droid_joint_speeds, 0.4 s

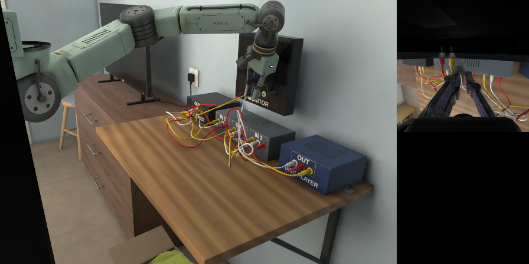R joints -22 111 94 71 -91 -102 -43, 851 -71 189, 16 33 -93, -3 -94 -34, 11. Torso joints 618. Base. Camera 148 -783 458, 53 76 -38, 83 -56 2

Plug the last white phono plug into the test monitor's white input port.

[0.06, -0.02, 0.02, -0.12, 0.03, 0.00, 0.06, 1.00, 0.000, 0.000, 0.000, 0.000]
